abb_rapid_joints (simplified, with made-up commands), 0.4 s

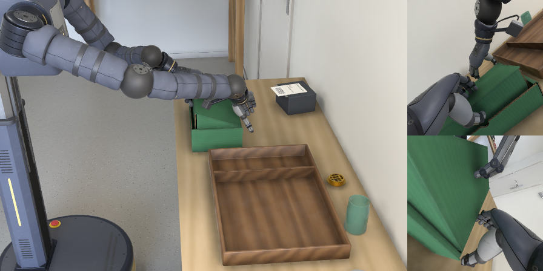R joints 67 11 -78 38 108 -47 -96, 702 -41 876, 41 4 -91, -10 99 0, 85, tips 15 -3 124, 21 97 125, 4 97 125, -13 97 121, -28 98 106. L joints 26 16 -51 108 -10 -74 51, 546 27 922, 31 -3 -95, -95 9 -31, 52, tips 15 -14 124, 21 -80 125, 4 -82 126, -13 -75 121, -27 -76 110. Torso joints 766. Base. Camera 537 -1646 1786, 1 86 -51, 100 -2 -2
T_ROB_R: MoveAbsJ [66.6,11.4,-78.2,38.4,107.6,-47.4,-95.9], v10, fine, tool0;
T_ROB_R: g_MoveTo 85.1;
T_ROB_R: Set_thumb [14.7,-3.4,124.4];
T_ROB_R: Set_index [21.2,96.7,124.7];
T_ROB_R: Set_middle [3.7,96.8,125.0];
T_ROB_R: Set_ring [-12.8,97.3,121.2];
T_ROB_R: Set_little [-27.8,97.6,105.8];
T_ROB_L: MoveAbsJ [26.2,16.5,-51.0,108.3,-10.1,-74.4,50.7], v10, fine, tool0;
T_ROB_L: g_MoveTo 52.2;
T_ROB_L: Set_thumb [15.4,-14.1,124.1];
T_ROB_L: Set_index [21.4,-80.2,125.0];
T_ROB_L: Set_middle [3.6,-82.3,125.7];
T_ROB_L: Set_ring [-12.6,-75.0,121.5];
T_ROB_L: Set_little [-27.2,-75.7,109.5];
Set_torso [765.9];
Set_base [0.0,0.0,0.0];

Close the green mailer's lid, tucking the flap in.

T_ROB_R: MoveAbsJ [66.6,11.3,-78.1,38.2,107.6,-47.4,-96.0], v10, fine, tool0;
T_ROB_R: g_MoveTo 85.3;
T_ROB_R: Set_thumb [14.5,-3.3,124.4];
T_ROB_R: Set_index [21.2,96.6,125.7];
T_ROB_R: Set_ring [-12.8,97.5,121.2];
T_ROB_R: Set_little [-27.8,97.0,105.5];
T_ROB_L: MoveAbsJ [29.8,13.4,-48.2,102.9,3.3,-83.1,45.2], v60, fine, tool0;
T_ROB_L: g_MoveTo 37.7;
T_ROB_L: Set_thumb [15.4,-23.4,123.3];
T_ROB_L: Set_index [21.3,-74.2,124.8];
T_ROB_L: Set_middle [3.8,-76.1,124.7];
T_ROB_L: Set_ring [-12.6,-73.2,121.2];
T_ROB_L: Set_little [-27.1,-75.6,109.5];
Set_base [-0.2,0.0,0.0];
